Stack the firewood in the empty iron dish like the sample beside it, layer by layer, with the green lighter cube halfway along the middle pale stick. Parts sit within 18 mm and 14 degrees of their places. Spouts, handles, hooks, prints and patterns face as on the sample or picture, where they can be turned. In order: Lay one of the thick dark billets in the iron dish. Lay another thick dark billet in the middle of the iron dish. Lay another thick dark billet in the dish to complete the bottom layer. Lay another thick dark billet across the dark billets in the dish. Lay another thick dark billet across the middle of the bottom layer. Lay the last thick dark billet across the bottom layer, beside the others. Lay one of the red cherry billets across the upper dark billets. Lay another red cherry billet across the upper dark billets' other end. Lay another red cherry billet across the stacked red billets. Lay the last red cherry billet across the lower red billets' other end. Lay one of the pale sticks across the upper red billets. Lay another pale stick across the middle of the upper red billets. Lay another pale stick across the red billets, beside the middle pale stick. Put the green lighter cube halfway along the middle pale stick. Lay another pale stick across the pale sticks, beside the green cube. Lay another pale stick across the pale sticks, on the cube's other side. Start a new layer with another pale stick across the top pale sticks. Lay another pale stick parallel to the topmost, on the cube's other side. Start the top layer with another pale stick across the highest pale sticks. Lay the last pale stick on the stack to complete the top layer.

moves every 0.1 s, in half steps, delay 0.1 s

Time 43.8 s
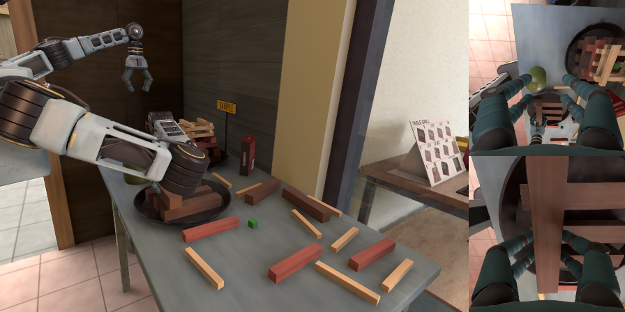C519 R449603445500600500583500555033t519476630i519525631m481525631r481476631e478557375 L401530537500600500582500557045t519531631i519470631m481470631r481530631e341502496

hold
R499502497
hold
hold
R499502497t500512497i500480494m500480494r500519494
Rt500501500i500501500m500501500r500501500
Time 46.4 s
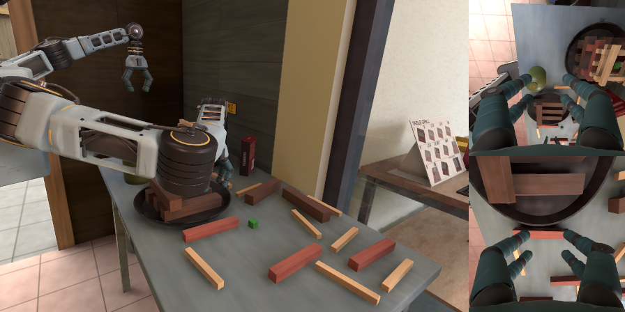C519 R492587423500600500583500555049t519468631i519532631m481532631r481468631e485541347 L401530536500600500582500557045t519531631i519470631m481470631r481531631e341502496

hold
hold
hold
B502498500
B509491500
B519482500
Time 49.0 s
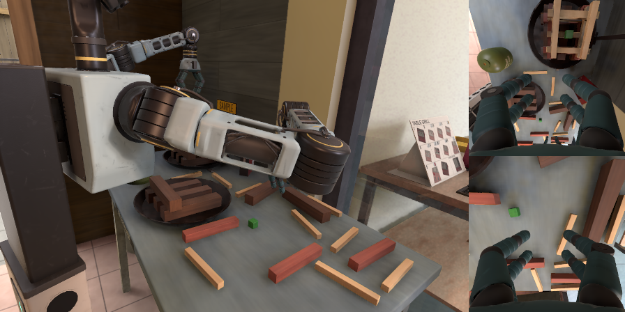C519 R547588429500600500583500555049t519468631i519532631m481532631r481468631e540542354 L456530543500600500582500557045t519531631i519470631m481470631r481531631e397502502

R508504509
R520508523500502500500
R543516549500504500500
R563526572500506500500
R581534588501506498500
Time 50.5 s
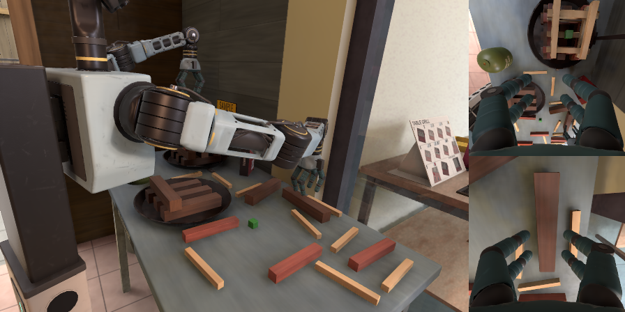C519 R573603457500600500587500549049t519468631i519532631m481532631r481468631e535545390 L456530543500600500582500557045t519531631i519470631m481470631r481531631e397502502

hold
R499514497
R499528497
R498548499
R498558499
R498556499
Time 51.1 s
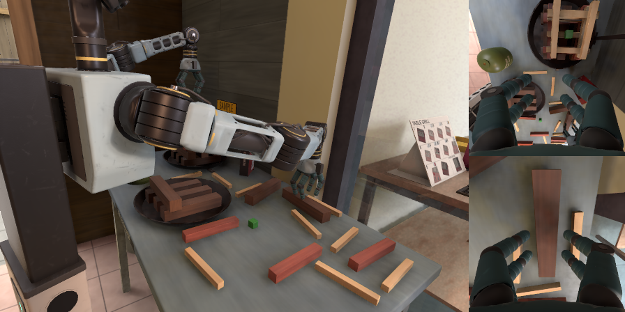C519 R573609457500600500587500549049t519468631i519532631m481532631r481468631e533547391 L456530543500600500582500557045t519531631i519470631m481470631r481531631e397502502

R499544497
R499526497
R499514497
hold
hold
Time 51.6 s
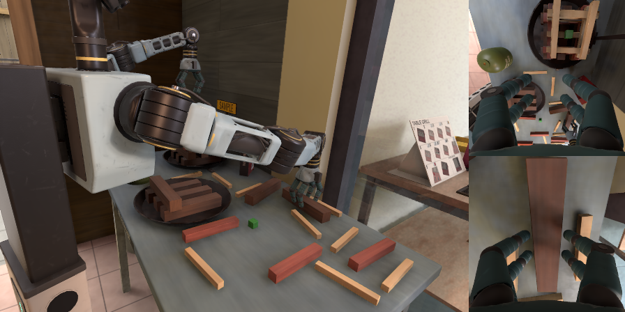C519 R573615457500600500587500549049t519468631i519532631m481532631r481468631e532549393 L456530543500600500582500557045t519531631i519470631m481470631r481531631e397502502

hold
Rt500505500i500495500m500495500r500505500
R499502497
Ri500495500m500495500r500505500
Rt500504500i500495500m500495500r500505500
Rt500504500i500495500m500495500r500505500
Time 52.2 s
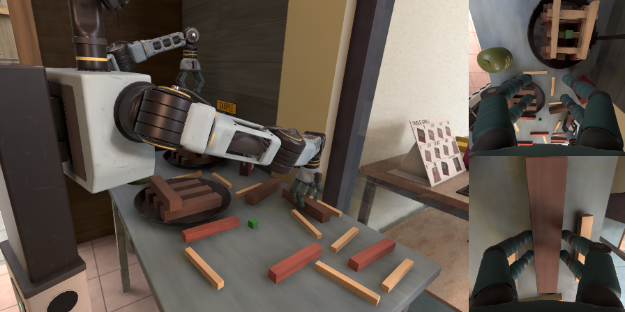C519 R573615457500600500587500549037t519474631i519527631m481527631r481473631e532549392 L456530543500600500582500557045t519531631i519470631m481470631r481531631e397502502

Rt500504500i500499500m500499500r500501500
Rt500507498i500487496m500486496r500513496
R498498499t500516495i500473490m500472490r500527490
R498486499t500523491i500463483m500462482r500537483
R496468499m500464482r500536483
R484442497
R465422497
R434414498
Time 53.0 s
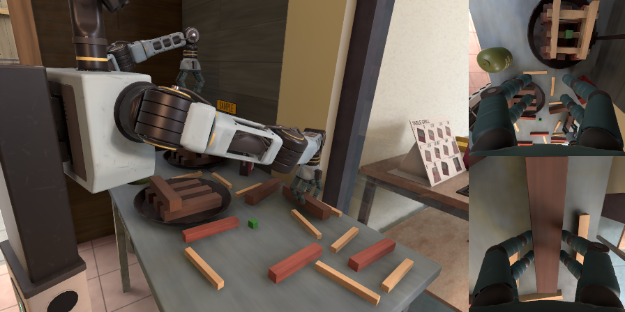C519 R572609457500600500587500549033t519476630i519525631m481524631r481475631e534547389 L456530543500600500582500557045t519531631i519470631m481470631r481531631e397502502

R403418497
R378430495500498500500
R366444494
R358458493499496502500
R353468494
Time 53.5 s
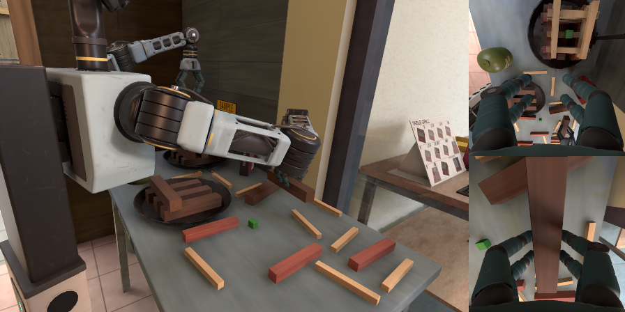C519 R551595457501600501587498550033t519476630i519525631m481524631r481475631e538546381 L456530543500600500582500557045t519531631i519470631m481470631r481531631e397502502

R351474493
R351480495499498502500
R349486495499498502500e487520523
R349490495499496502500e484520533
R349494495e486506539
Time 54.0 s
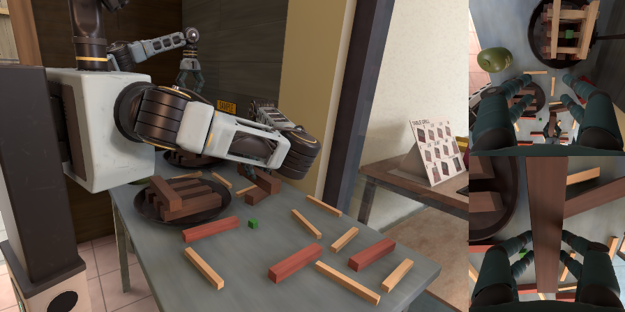C519 R522590456501600501586499551033t519476630i519525631m481524631r481475631e536548383 L456530543500600500582500557045t519531631i519470631m481470631r481531631e397502502

R349498495499496502500e483500549
R349502495e480492557
R349506495e473490565
R349512495499498502500
R351516493499496502500
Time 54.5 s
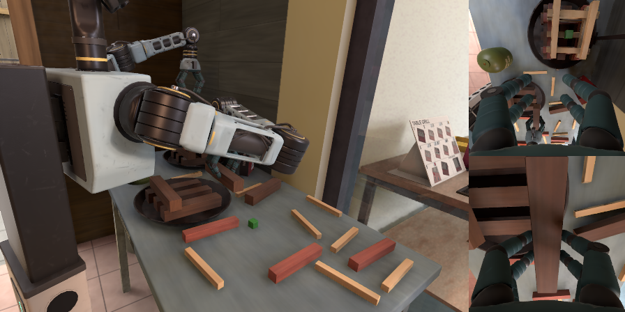C519 R492590456501600500585499553033t519476630i519525631m481524631r481475631e532548394 L456530543500600500582500557045t519531631i519470631m481470631r481531631e397502502

R359526494
R372532494
R403534495501498503500
R436532497
R465524497
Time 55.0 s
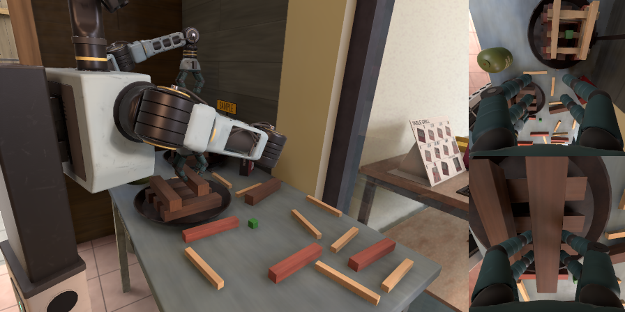C519 R466596455501600500584499554033t519476630i519525631m481524631r481475631e522552406 L456530543500600500582500557045t519531631i519470631m481470631r481531631e397502502

hold
hold
hold
hold
R501508496
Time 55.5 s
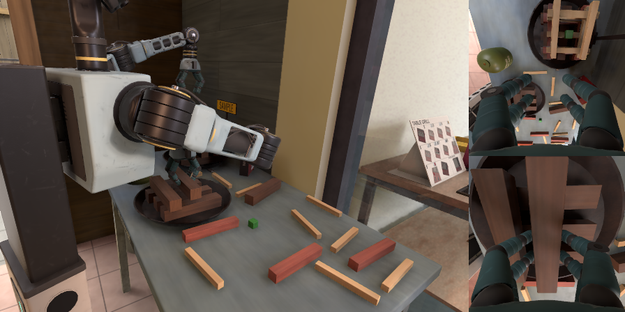C519 R463598455500600500584500555033t519476630i519525631m481524631r481475631e521553406 L456530543500600500582500557045t519531631i519470631m481470631r481531631e397502502

R501516496500498500500
R501524496
R501528496
R499526497
R499520497
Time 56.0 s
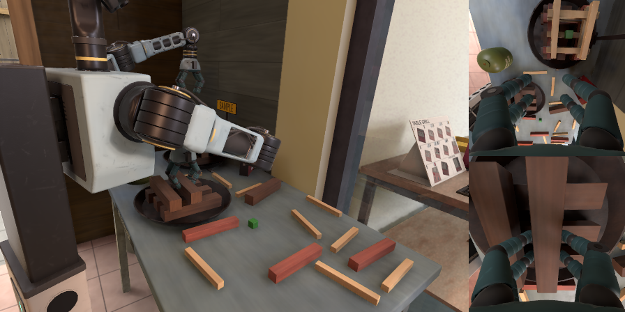C519 R464602455500600500583500555033t519476630i519525631m481524631r481475631e521554406 L456530543500600500582500557045t519531631i519470631m481470631r481531631e397502502

R499512497
hold
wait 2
R501502498t500511497i500481494m500481494r500519494
R501504498t500501500i500501500m500501500r500501500
Rt500498500i500502500m500502500r500498500
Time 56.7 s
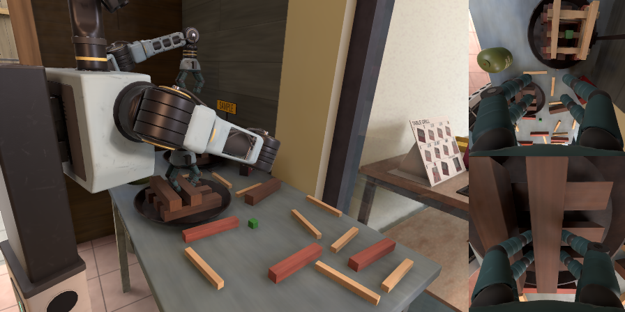C519 R463604455500600500583500555035t519475630i519526631m481525631r481475631e521555405 L456530543500600500582500557045t519531631i519470631m481470631r481531631e397502502

Rt500496500i500504500m500504500r500496500
Rt500494500i500505500m500506500r500494500
R499500497t500494500i500505500r500494500
R499486497t500497501i500503500r500496500
R501472498m500501500
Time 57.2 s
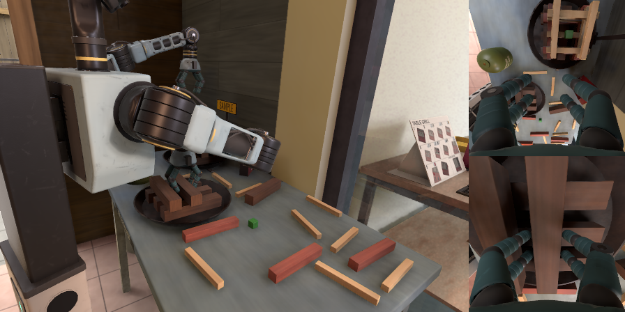C519 R464603455500600500583500555048t519468631i519532631m481532631r481468631e521554405 L456530543500600500582500557045t519531631i519470631m481470631r481531631e397502502

R511454504500506500500
R527444506500514500500
R552442516500526500500e525456493
R573446521500536500500e532452485
R590456528500544500500e534456477
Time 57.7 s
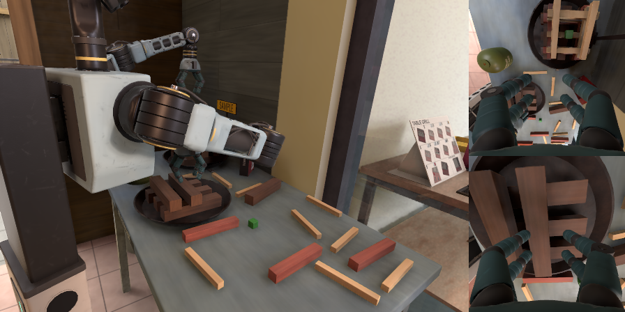C519 R470593457500600501589500545048t519468631i519532631m481532631r481467631e525548404 L456530543500600500582500557045t519531631i519470631m481470631r481531631e397502502

R597464530500546500500
R599474531500548500500
R601480532501548498500
R600486529501550498500
R599490531501550498500
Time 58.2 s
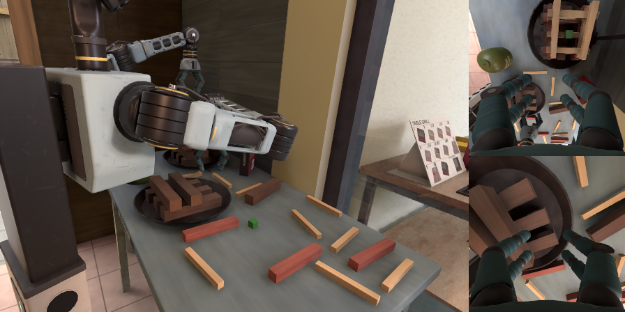C519 R491587464500600500599500513048t519468631i519532631m481532631r481467631e530543399 L456530543500600500582500557045t519531631i519470631m481470631r481531631e397502502

R599496531501550498500
R599498531501548498500
R600504529501548498500
R600508529500548500500
R599514531500548500500
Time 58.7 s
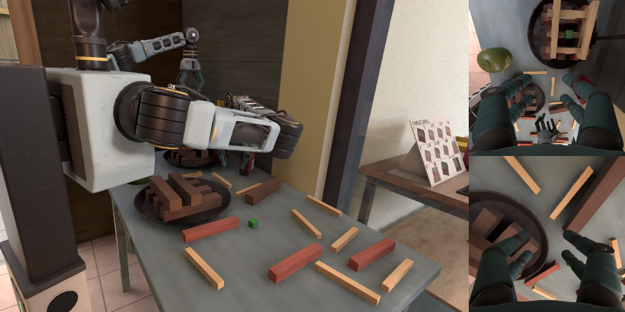C519 R511587470500600500598500478048t519468631i519532631m481532631r481467631e532541397 L456530543500600500582500557045t519531631i519470631m481470631r481531631e397502502

R599520531501548498500
R599528531501548498500
R597540530501548498500
R590556528501544498500
R574568523503538497500
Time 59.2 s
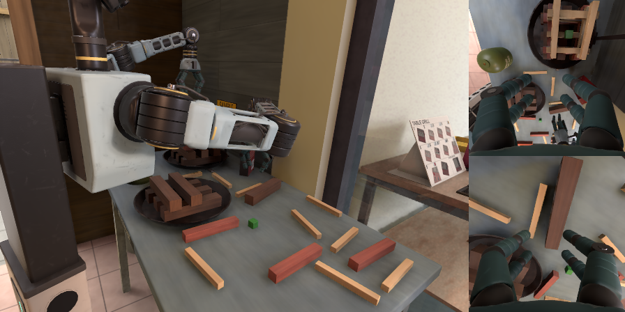C519 R531593477499600499585500447048t519468631i519532631m481532631r481467631e530541401 L456530543500600500582500557045t519531631i519470631m481470631r481531631e397502502

R550566516503526497500
R527556506
R510538503501506498500
hold
hold
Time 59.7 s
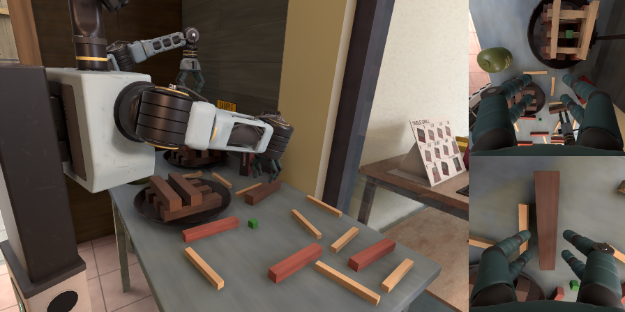C519 R538603479500600500578500437048t519468631i519532631m481532631r481467631e527544403 L456530543500600500582500557045t519531631i519470631m481470631r481531631e397502502

hold
hold
hold
R501512498
R501528498
R501546496
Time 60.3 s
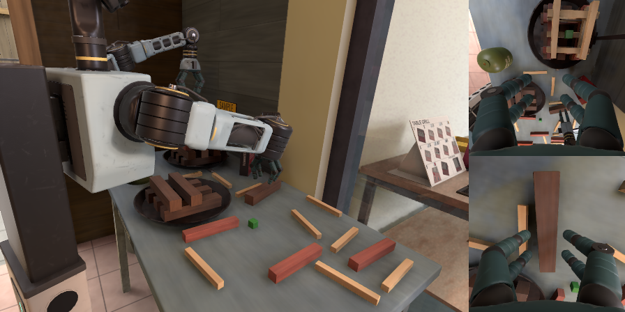C519 R538605479500600500578500437048t519468631i519532631m481532631r481467631e527545404 L456530543500600500582500557045t519531631i519470631m481470631r481531631e397502502

R499558496
R499554497
R499544497
R499526497
R499514497
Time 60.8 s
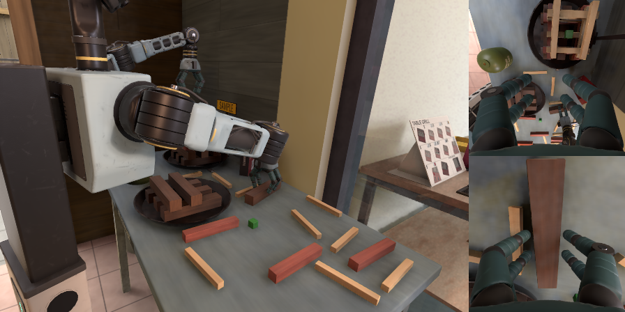C519 R538614479500600500578500437048t519468631i519532631m481532631r481467631e525549404 L456530543500600500582500557045t519531631i519470631m481470631r481531631e397502502

hold
hold
hold
Rt500505500i500495500m500495500r500505500
R501502498
Rt500505500i500495500m500495500r500505500
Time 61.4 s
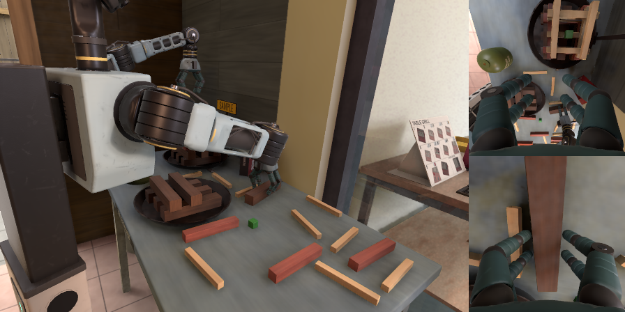C519 R538615479500600500578500437041t519471631i519529631m481529631r481470631e525549404 L456530543500600500582500557045t519531631i519470631m481470631r481531631e397502502

Rt500506500i500495500m500495500r500505500
Rt500501500i500495500m500495500r500505500
Ri500501500m500499500r500505500
Rt500510497i500487496m500486496r500513497
R498498499t500520493i500473490m500473490r500526490
R498486499t500526489i500463482m500463482r500536483
R496468499500498500500
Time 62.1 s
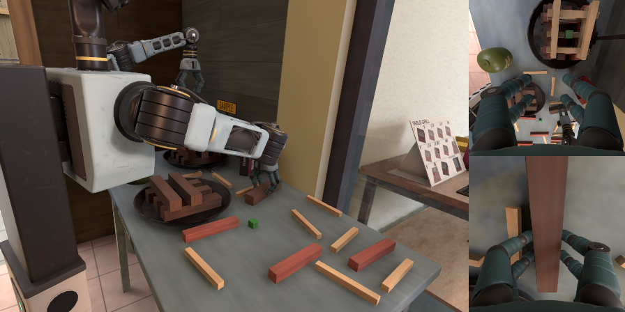C519 R538614479500600500578500437033t519476630i519526631m481525631r481476631e525549404 L456530543500600500582500557045t519531631i519470631m481470631r481531631e397502502

R483448495500490500500t500524491m500463482r500534484
R468436490500480500500t500523491
R446434485500468500500
R431440480500458500500
R419450477500452500500
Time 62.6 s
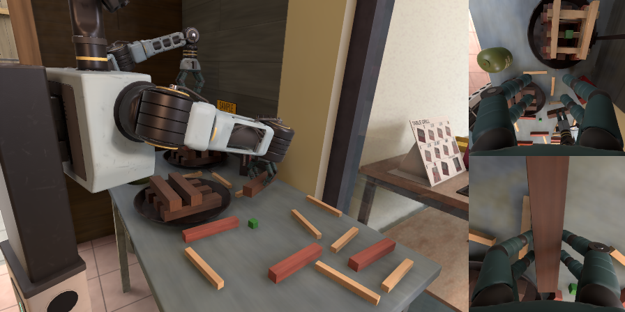C519 R531603477501600500586499450033t519476630i519525631m481525631r481476631e529545401 L456530543500600500582500557045t519531631i519470631m481470631r481531631e397502502

R415458478500450500500
R413466477499448502500
R411472476499448502500
R411476476499448502500
R411480476500448500500e496504505
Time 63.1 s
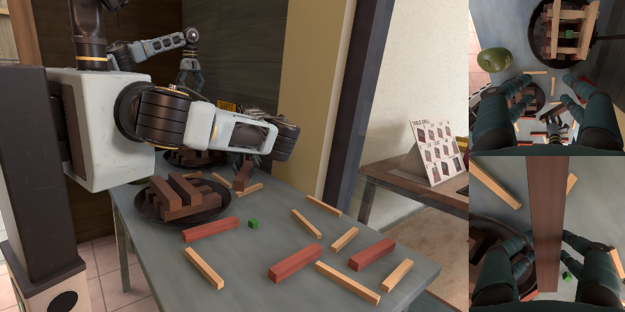C519 R514596473501600501599500483033t519476630i519525631m481525631r481476631e531544398 L456530543500600500582500557045t519531631i519470631m481470631r481531631e397502502

R413482477498448499500
R413486477497448501500
R413490477499448502500
R413494477499448502500
R413498477500448500500
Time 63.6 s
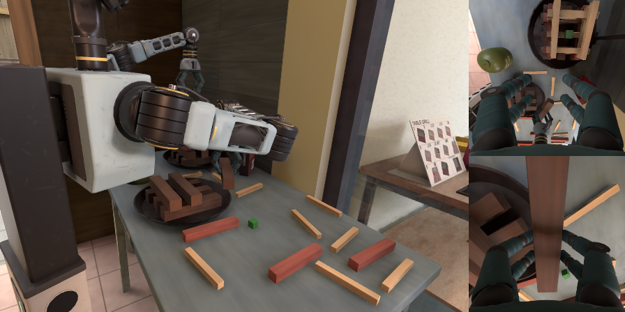C519 R497593469501600501598499520033t519476630i519525631m481525631r481476631e529544400 L456530543500600500582500557045t519531631i519470631m481470631r481531631e397502502

R413502477500448500500
R417510478500450500500
R424518481499454502500
R442526484499466502500
R461528490499478502500
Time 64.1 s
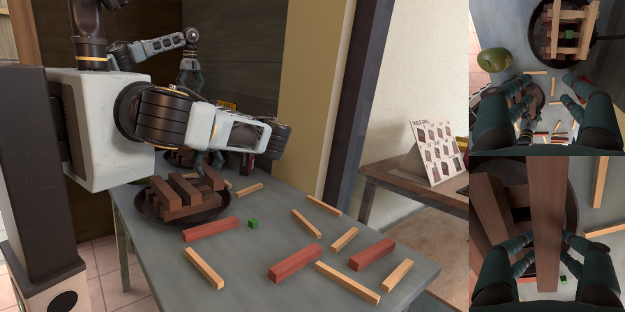C519 R481595465500600501586499551033t519476630i519525631m481525631r481476631e526546404 L456530543500600500582500557045t519531631i519470631m481470631r481531631e397502502

R479522493500488500500
hold
hold
hold
hold
R497508497
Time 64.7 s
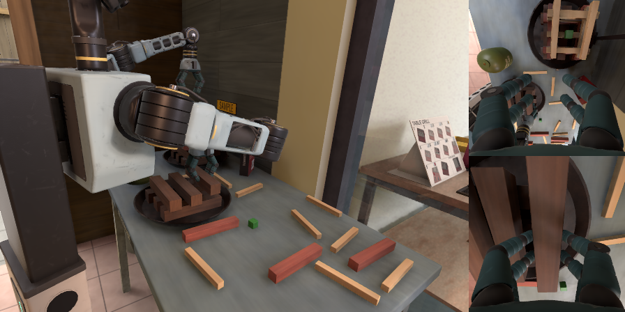C519 R478598465500600500583499556033t519476630i519525631m481525631r481476631e525547405 L456530543500600500582500557045t519531631i519470631m481470631r481531631e397502502

R497516497
R497524497
R497526497
R499524496
R499520496
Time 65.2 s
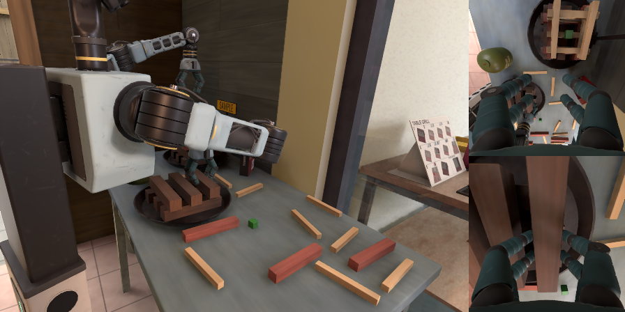C519 R478602465500600500583499555033t519476630i519525631m481525631r481476631e525549405 L456530543500600500582500557045t519531631i519470631m481470631r481531631e397502502

hold
hold
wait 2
R500504500t500512497i500480494m500480494r500518494
Rt500501500i500501500m500501500r500501500
Rt500498500i500502500m500502500r500498500
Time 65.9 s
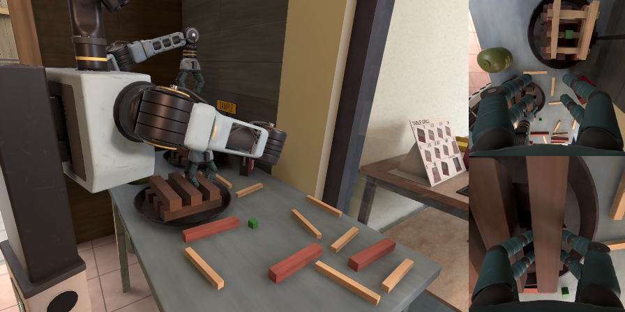C519 R478604465500600500583499555034t519476630i519526631m481526631r481475631e525549404 L456530543500600500582500557045t519531631i519470631m481470631r481531631e397502502

R499504497t500496500i500504500m500504500r500496500
Rt500494500i500505500m500505500r500494500
R499500497t500494500i500505500m500505500r500494500
R499486497i500503500m500503500r500496500
R501470496
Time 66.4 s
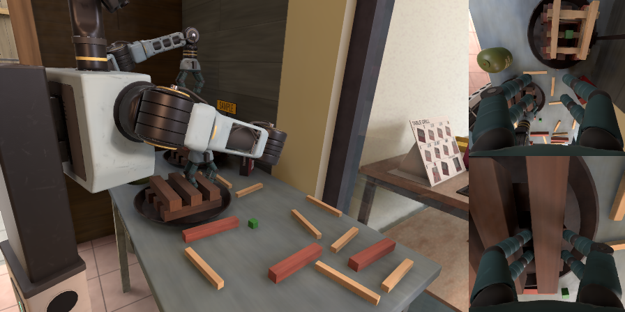C519 R478604465500600500583499555047t519469631i519532631m481532631r481469631e525549404 L456530543500600500582500557045t519531631i519470631m481470631r481531631e397502502

R511448491500504500500
R528434484500510500500
R557432465500520500500
R584440451500530500500
R606454437500540500500
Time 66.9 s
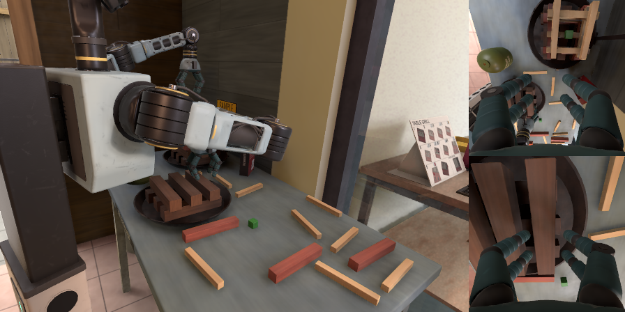C519 R483592461500600501587499550049t519468630i519532631m481532631r481468631e530544399 L456530543500600500582500557045t519531631i519470631m481470631r481531631e397502502

R620468431498544499500
R625480428498546499500
R626488426498546499500
R626494424498548499500
R628498425498548499500
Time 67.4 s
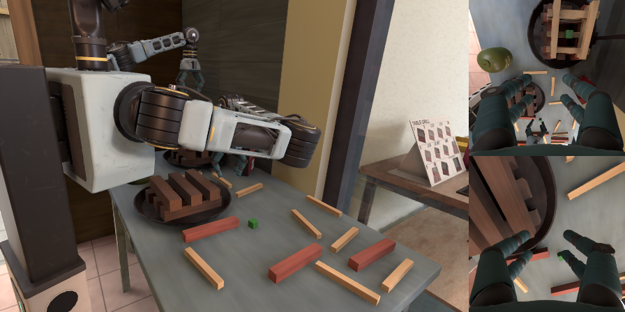C519 R507587448500600501598500521049t519468630i519532631m481532631r481468631e540541376 L456530543500600500582500557045t519531631i519470631m481470631r481531631e397502502

R628504425498546499500
R628508425498546499500
R628510425498546499500
R626512426501548498500
R626514426501546498500
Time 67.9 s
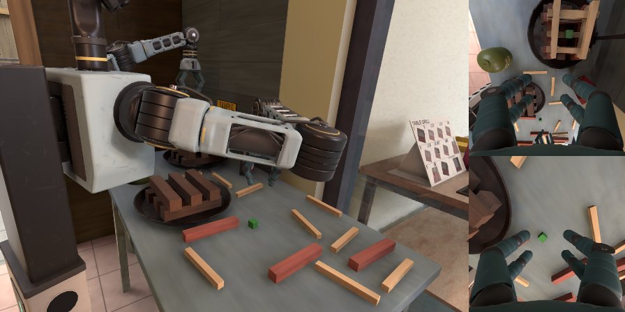C519 R533587433500600500599500488049t519468630i519532631m481532631r481468631e541538355 L456530543500600500582500557045t519531631i519470631m481470631r481531631e397502502

R626516426501546498500
R626518426498546499500
R626520426498546499500
R626522426499546497500
R623526427499546497500
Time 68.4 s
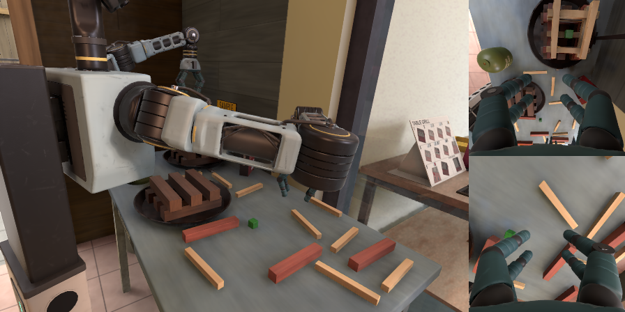C519 R559591418499600500590501457049t519468630i519532631m481532631r481468631e539536343 L456530543500600500582500557045t519531631i519470631m481470631r481531631e397502502

R623528427499546497500
R623530427499546497500
R623534427501546498500
R623538429501544498500
R615542433499542497500
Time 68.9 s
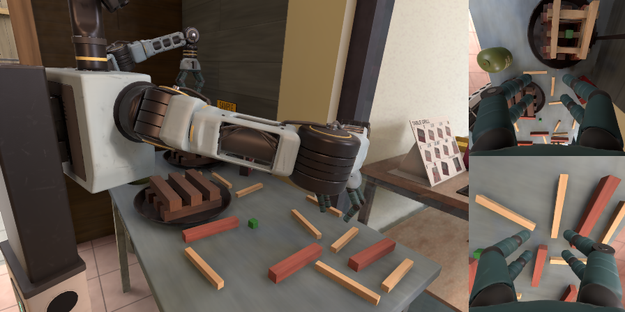C519 R585596403499600500571501430049t519468630i519532631m481532631r481468631e538537343 L456530543500600500582500557045t519531631i519470631m481470631r481531631e397502502

R605546440499538497500
R577544455499530497500
R549540471499520496500
R524526484
R508516494
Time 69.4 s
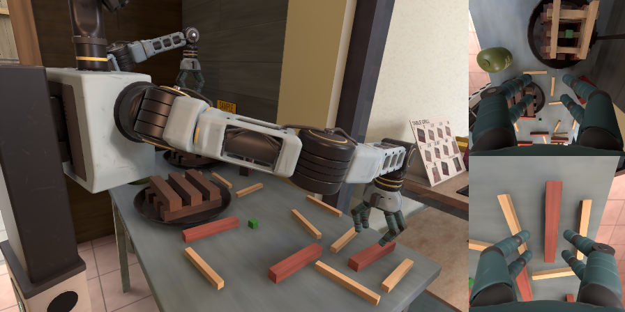C519 R602605393499600500554500416049t519468630i519532631m481532631r481468631e540540350 L456530543500600500582500557045t519531631i519470631m481470631r481531631e397502502

R503506499
hold
hold
hold
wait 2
R496500501
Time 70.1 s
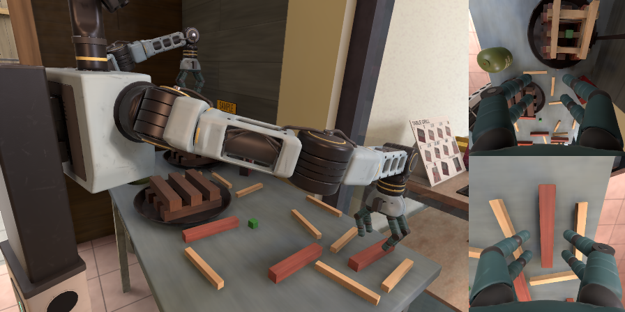C519 R603606393501600500553499415049t519468630i519532631m481532631r481468631e540540350 L456530543500600500582500557045t519531631i519470631m481470631r481531631e397502502

hold
hold
hold
hold
R499514497t500504500i500495500m500495500r500505500
R499528497
